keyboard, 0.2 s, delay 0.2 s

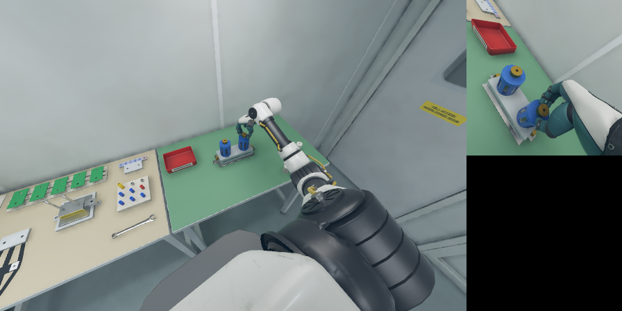R 58 556 603, 0 100 0, -76 1 65, 28, tips 15 26 123, 24 68 125, 5 68 125, -10 42 56, -22 42 51. Base. Head -34 50. Camera 701, 0 77 64, 100 0 0

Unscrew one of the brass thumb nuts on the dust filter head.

> e24 z4 middle 0 1 1 ring 0 0 4 little 1 -2 4
